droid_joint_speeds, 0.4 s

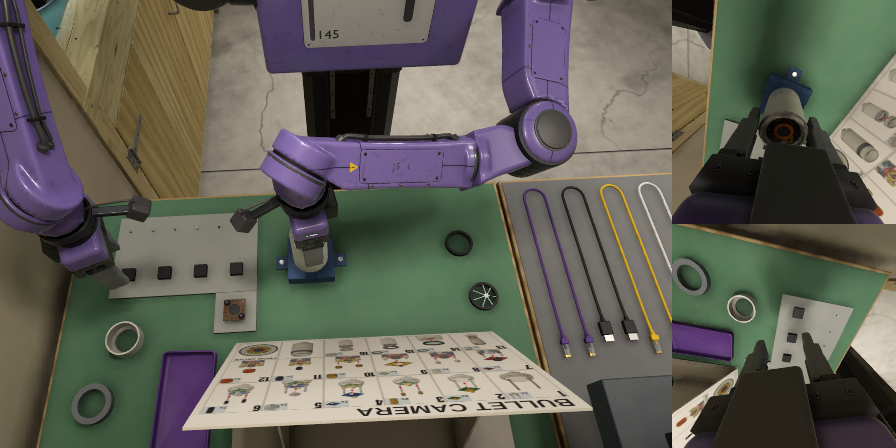R joints 157 32 -11 111 -22 -51 86, 440 -406 121, 0 0 -100, -93 -36 0, 50. L joints 70 -1 103 88 -66 -128 -129, 404 -111 95, 0 0 -100, 98 19 0, 66. Torso joints 765. Base. Camera 746 -87 796, -46 3 -89, 6 100 0

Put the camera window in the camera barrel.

[0.00, 0.00, 0.00, 0.00, 0.00, 0.00, 0.00, 0.47, 0.28, 0.08, 0.01, 0.11, 0.35, -0.07, 0.17, 0.30, 0.000, 0.000, 0.000, 0.000]
